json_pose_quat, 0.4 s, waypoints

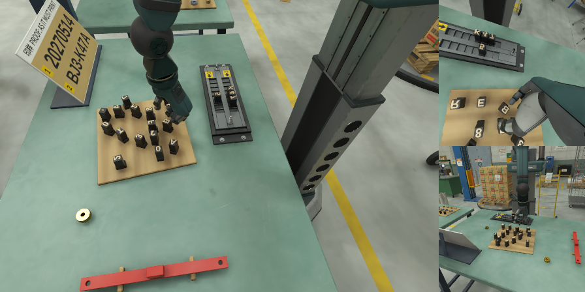R 512 77 81, 41 -40 -82, -66 50 -57, 22, tips 15 21 124, 15 73 125, 6 43 74. Base. Camera 508 550 555, -18 -57 -80, -97 25 4
{"arm": {"position": [0.512, 0.077, 0.081], "rotation": [0.103, -0.416, 0.859, -0.280], "gripper": 0.022, "thumb": [0.015, 0.021, 0.124], "index": [0.015, 0.073, 0.125], "middle": [0.006, 0.043, 0.074]}, "base": [0.000, 0.000, 0.000]}

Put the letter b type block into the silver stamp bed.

{"arm": {"position": [0.513, 0.077, 0.047], "rotation": [0.104, -0.416, 0.859, -0.280], "gripper": 0.023, "middle": [0.006, 0.044, 0.074]}}
